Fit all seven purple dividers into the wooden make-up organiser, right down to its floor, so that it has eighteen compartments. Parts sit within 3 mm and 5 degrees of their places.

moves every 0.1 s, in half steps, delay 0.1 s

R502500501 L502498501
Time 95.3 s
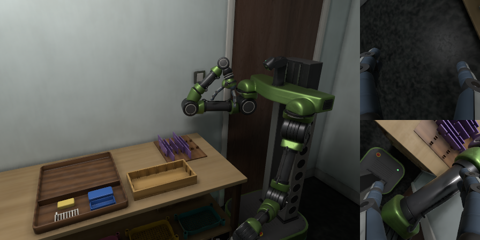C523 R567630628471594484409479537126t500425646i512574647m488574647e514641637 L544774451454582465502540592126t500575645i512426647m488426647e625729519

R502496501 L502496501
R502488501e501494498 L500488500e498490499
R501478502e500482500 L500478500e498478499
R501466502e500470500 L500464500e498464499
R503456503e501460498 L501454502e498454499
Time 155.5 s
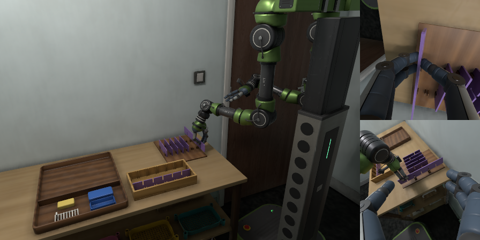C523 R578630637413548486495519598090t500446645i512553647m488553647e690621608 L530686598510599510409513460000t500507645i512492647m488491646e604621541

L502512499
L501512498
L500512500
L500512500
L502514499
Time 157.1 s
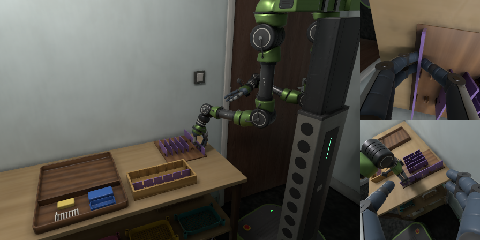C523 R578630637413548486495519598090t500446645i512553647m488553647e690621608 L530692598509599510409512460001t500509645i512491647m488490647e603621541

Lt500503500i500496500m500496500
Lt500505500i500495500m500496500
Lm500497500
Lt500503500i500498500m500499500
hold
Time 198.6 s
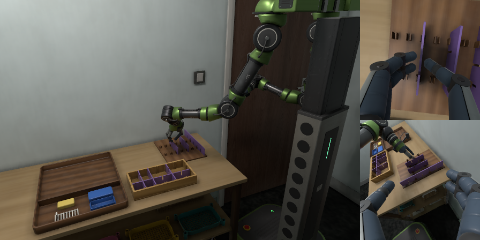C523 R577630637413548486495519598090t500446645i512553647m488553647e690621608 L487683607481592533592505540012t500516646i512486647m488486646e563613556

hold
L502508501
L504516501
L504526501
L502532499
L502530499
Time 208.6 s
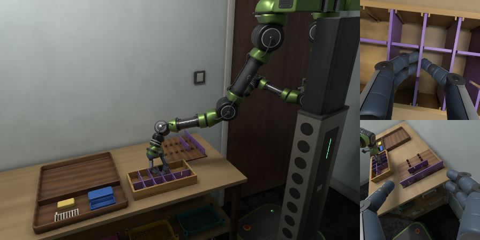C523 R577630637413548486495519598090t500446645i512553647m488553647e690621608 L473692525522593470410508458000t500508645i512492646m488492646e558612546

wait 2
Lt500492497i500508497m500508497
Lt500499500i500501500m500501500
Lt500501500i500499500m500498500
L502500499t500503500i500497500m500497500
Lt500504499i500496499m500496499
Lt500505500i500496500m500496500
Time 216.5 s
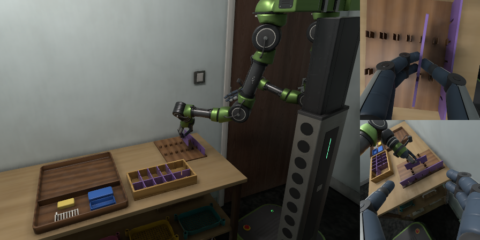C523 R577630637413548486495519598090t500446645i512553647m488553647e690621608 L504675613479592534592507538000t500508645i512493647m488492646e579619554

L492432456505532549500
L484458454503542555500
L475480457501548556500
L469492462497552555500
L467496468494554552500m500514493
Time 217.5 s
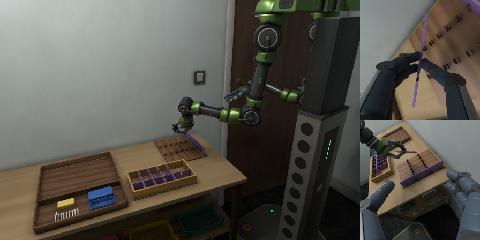C523 R577630637413548486495519598090t500446645i512553647m488553647e690621608 L494665597455567559565570470000t500508645i512493647m488492646e591621547

L499502452474562534500
L500504448470562531500
L503502447469564529500
L503500445468564526500
L506498443464564523500
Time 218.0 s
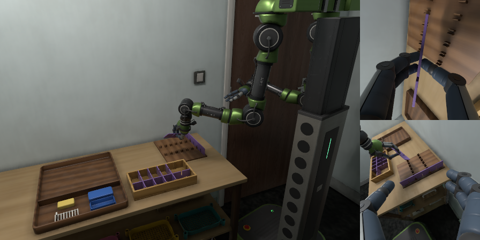C523 R577630637413548486495519598090t500446645i512553647m488553647e690621608 L494666586468571563524570433000t500508645i512493647m488492646e592621547

L506498441463564521500
L507496440460562516500
L505496437459562513500
L506496435458562509500
L507496431457562506500
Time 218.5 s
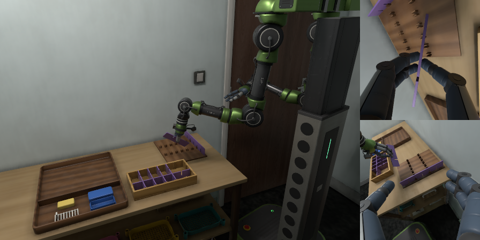C523 R577630637413548486495519598090t500446645i512553647m488553647e690621608 L495666574485583553484551415000t500508645i512493647m488492646e591621546

L509496426454560502500
L508496419452558499500
L508496413452558495500t500483492
L508496413451556490500
L507498417451556484500
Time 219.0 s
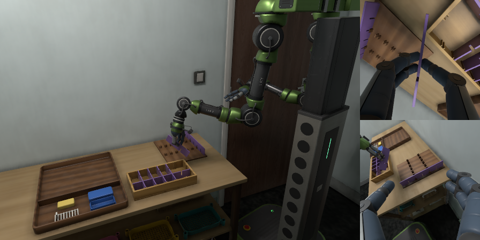C523 R577630637413548486495519598090t500446645i512553647m488553647e690621608 L496666557503597524446522419000t500508645i512493647m488492646e589621546

L503500424450554480500
L501504432451554476500
L500508440453552474500
L498520448456552473500
L497532458460546474500
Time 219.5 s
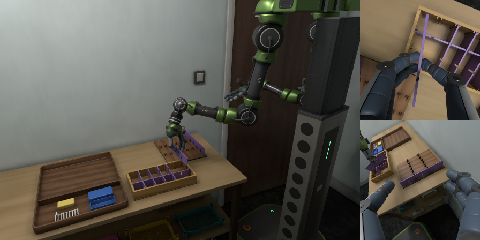C523 R577630637413548486495519598090t500446645i512553647m488553647e690621608 L497667540521596484419508442000t500508645i512493647m488492646e585620547

L499544473471534479500
L502546486
L502532494493508496500m500515492
L502516499
hold
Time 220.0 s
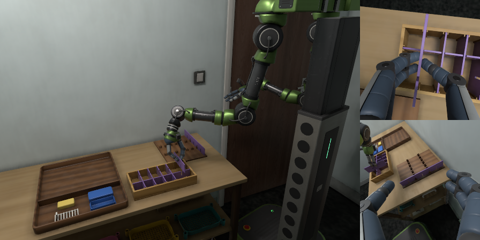C523 R577630637413548486495519598090t500446645i512553647m488553647e690621608 L496676535527589463410510457000t500508645i512493647m488492646e582620548

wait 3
L502498499
L502500499
L504504499495498503500
L506508500493498502500
L506512502
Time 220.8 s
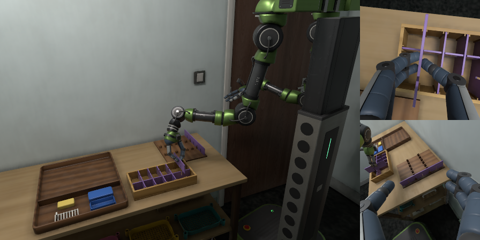C523 R577630637413548486495519598090t500446645i512553647m488553647e690621608 L496676535526589462410508457000t500508645i512493647m488492646e582620548

L504512499
L502512501
L499510502
L499510504
L501510502504498501500
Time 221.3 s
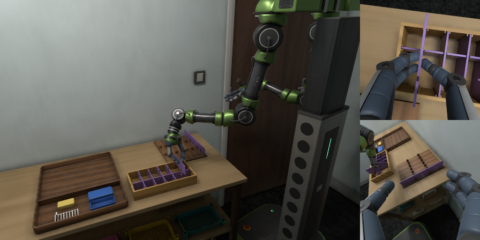C523 R577630637413548486495519598090t500446645i512553647m488553647e690621608 L497679535526588461410507456000t500508645i512493647m488492646e582620548

L502510501505498504500
L503512497507500504500
L503512497507500504500
L503512497507500504500
L505510497507500504500
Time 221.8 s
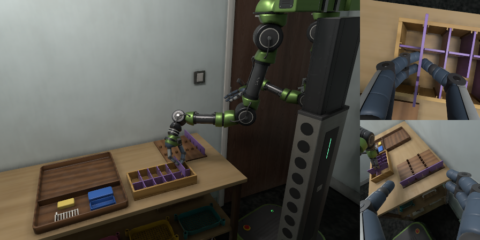C523 R577630637413548486495519598090t500446645i512553647m488553647e690621608 L497682535525590464411507456000t500508645i512493647m488492646e583620548

L505512497
L503512497504500501500
L503512497
L502512499
L502512499
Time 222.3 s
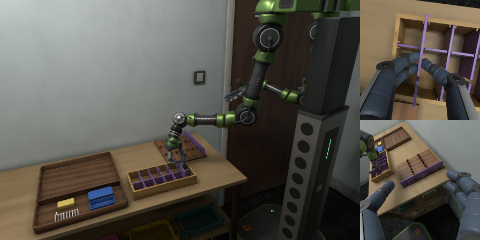C523 R577630637413548486495519598090t500446645i512553647m488553647e690621608 L497685535524591467410508456000t500508645i512493647m488492646e584620548

L502512499
L502512499
L502512499
L502512501
L502512501
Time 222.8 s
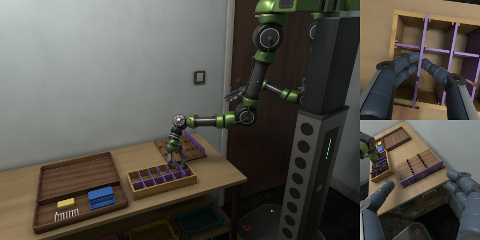C523 R577630637413548486495519598090t500446645i512553647m488553647e690621608 L497688535524591467411508456000t500508645i512493647m488492646e583620548

L502512501
L502514499
L502510499
hold
L502500501
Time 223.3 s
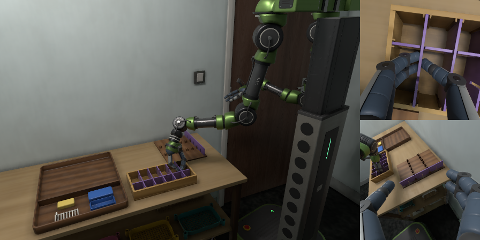C523 R577630637413548486495519598090t500446645i512553647m488553647e690621608 L497691535524591467411508456000t500508645i512493647m488492646e583620548

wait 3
Lt500491496i500509496m500509496
Lt500499500i500501500m500501500
Lt500501500i500499500m500499500
Lt500502500i500497500m500497500
Lt500503499i500497499m500497499
Lt500505500i500494500m500495500
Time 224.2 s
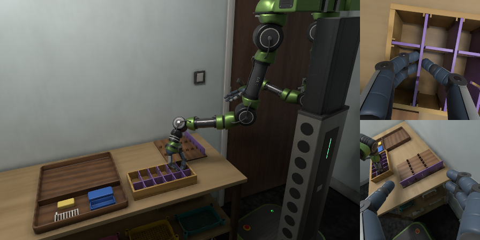C523 R577630637413548486495519598090t500446645i512553647m488553647e690621608 L497691535524591467410508456003t500511645i512491647m488490646e583620548

Lt500505500m500497500
Lt500503501i500496500
L502490499m500499500
L502476499i500500499
L504454507
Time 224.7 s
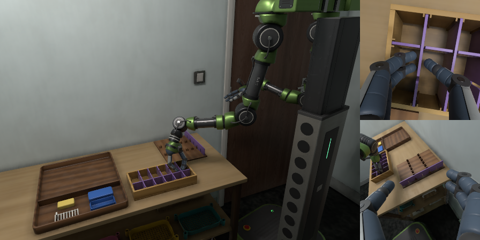C523 R577630637413548486495519598090t500446645i512553647m488553647e690621608 L497690535524591467410508456013t500516646i512485647m488486646e583620548

L510432524504500501500
L519430551507502504500
L531450581511502505500
L539472606512502508500
L543490618515502506500
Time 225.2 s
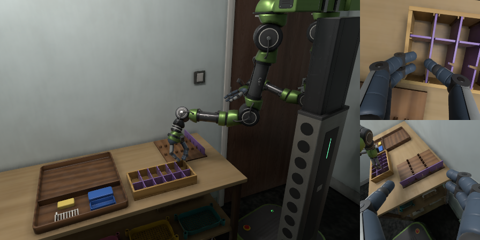C523 R577630637413548486495519598090t500446645i512553647m488553647e690621608 L501679548521594472410507458012t500516646i512486646m488486646e589621548

L542496622516500509500
L542498622519500507500
L543498620519500507500
L543498620519502507500
L542498622517502507500
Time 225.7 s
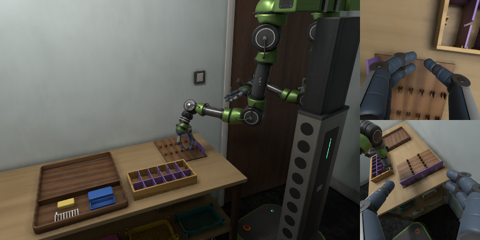C523 R577630637413548486495519598090t500446645i512553647m488553647e690621608 L509679572515597482409506459013t500516646i512486646m488486646e593621548

L542498622516502509500
L542498622516502509500
L543500620519502507500
L541502620519502507500
L540508615517502507500
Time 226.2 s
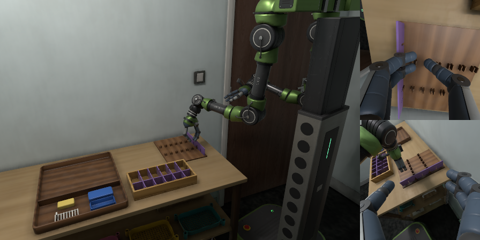C523 R578630637413548486495519598090t500446645i512553647m488553647e690621608 L518679601508600495408505461013t500516646i512486646m488486646e593621551

L534518599515500506500
L525528567
L515528535508500502500
L506518514
hold
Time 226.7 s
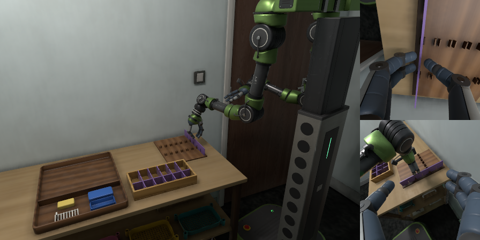C523 R578630637413548486495519598090t500446645i512553647m488553647e690621608 L523683616505600501408505462013t500516646i512486646m488486646e591620555

hold
L501500498500500500500
hold
L501500498
L501506498
L501516498
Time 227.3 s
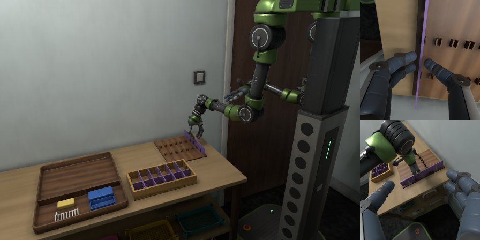C523 R578630637413548486495519598090t500446645i512553647m488553647e690621608 L523684616505600502408505462013t500516646i512486646m488486646e591620555

L501526498
L501532498
L501530498
L501524498
L501516498
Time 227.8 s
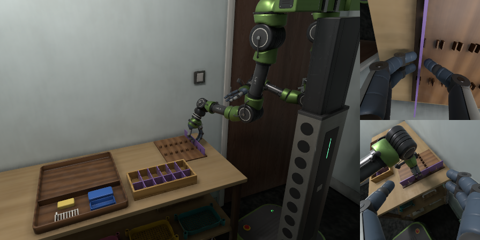C523 R578630637413548486495519598090t500446645i512553647m488553647e690621608 L523690616505600502408505462013t500516646i512486646m488486646e591620555

hold
hold
hold
Lt500496500i500503501m500502501
Lt500494500i500504501m500504501
Li500505500m500504500
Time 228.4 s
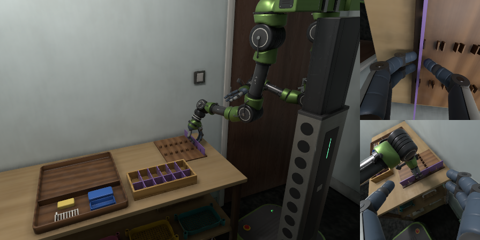C523 R578630637413548486495519598090t500446645i512553647m488553647e690621608 L523692616505600502408505462010t500514646i512487647m488486647e591620555

Lt500494500i500506500m500506500
L502496499t500494500i500506500m500506500
L502484499t500499500i500501500
L502466499t500492496i500506497m500506497
L500434500t500484491i500513493m500511494
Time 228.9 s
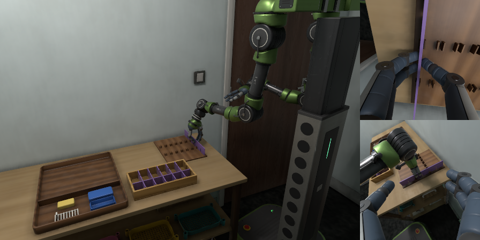C523 R578630637413548486495519598090t500446645i512553647m488553647e690621608 L523690615505600502408505462002t500510647i512491648m488491648e591620555

L499408498500498500500t500477486i500518490m500517490
L491396479500490500500i500517491
L480400455500476500500t500479488i500517492
L462430427502460501500t500480489
L450460405502448501500m500518491
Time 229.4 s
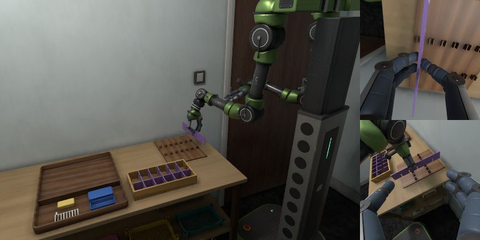C523 R578630637413548486495519598090t500446645i512553647m488553647e690621608 L519670609504600503413505451000t500507645i512492646m488491647e591621553

L443486392502442501500
L440494388502440501500
L439498385504438501500
L439498385503438503500
L441498386501438502500
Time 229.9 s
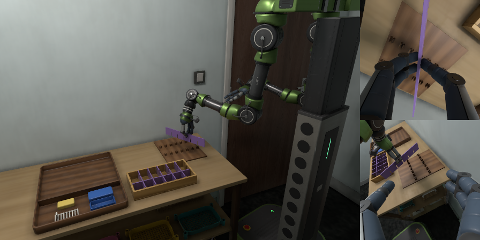C523 R578630637413548486495519598090t500446645i512553647m488553647e690621608 L507669588502600507439507421000t500507645i512492646m488491646e590621552

L441498386501438502500
L441500386502438501500
L441498386502438501500
L441498386502438501500
L440498388501438502500
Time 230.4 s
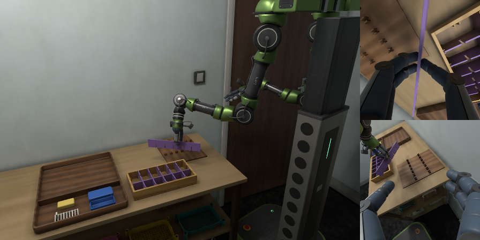C523 R577630637413548486495519598090t500446645i512553647m488553647e690621608 L494669563498600510481509402000t500507645i512492646m488491646e582619551

L440498388501438502500
L442498388501438502500
L446508391501442502500
L451522401502446501500
L466534430502462501500
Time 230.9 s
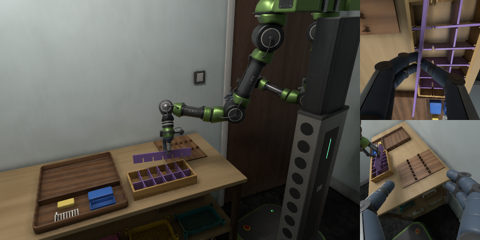C523 R577630637413548486495519598090t500446645i512553647m488553647e690621608 L479671537492599509530511405000t500507645i512492646m488491646e565615546

L480538459500478500500
L494528484
hold
hold
L504498499499500502500
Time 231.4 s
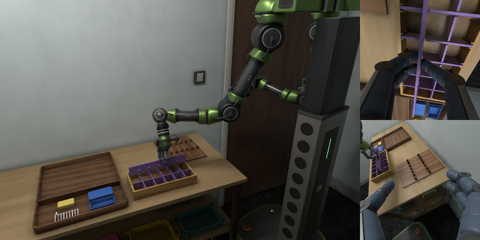C523 R577630637413548486495519598090t500446645i512553647m488553647e690621608 L477676532492599509539511409000t500507645i512492646m488491646e561613545

L502498499
hold
L502500501499500502500
L504504501496500505500
L506508500495500509500
L506510500
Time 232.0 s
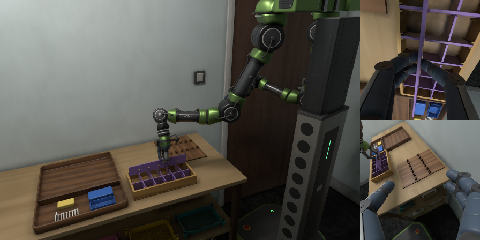C523 R577630637413548486495519598090t500446645i512553647m488553647e690621608 L477677532490599508539511409000t500507645i512492646m488491646e562613545

L504512499
L502512499
L502512499
L504510501
L508510502
